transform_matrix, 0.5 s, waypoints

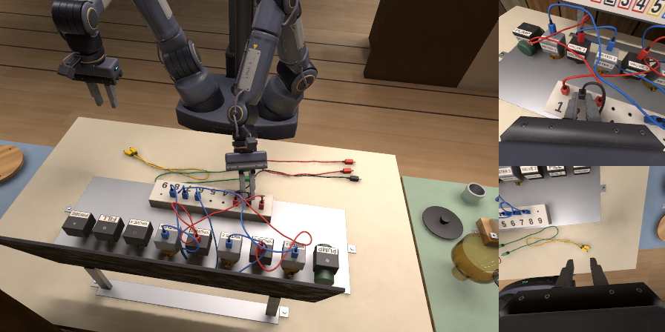R 412 -298 257, 0 -1 -100, -1 -100 1, 31. L 526 103 75, 68 18 -71, 26 -97 0, 13. Base. Camera 1043 158 797, -65 -7 -75, -14 99 3
right matrix: 1.000 -0.005 -0.005 0.412 -0.005 -1.000 -0.012 -0.298 -0.005 0.012 -1.000 0.257; gripper: 0.031
left matrix: 0.682 0.257 0.685 0.526 0.182 -0.966 0.181 0.103 0.709 0.001 -0.706 0.075; gripper: 0.013
base: 0.000 0.000 0.000

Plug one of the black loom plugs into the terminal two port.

right matrix: 1.000 -0.005 -0.005 0.412 -0.005 -1.000 -0.013 -0.297 -0.005 0.013 -1.000 0.257
left matrix: 0.682 0.258 0.684 0.525 0.182 -0.966 0.183 0.102 0.708 0.000 -0.706 0.062; gripper: 0.000
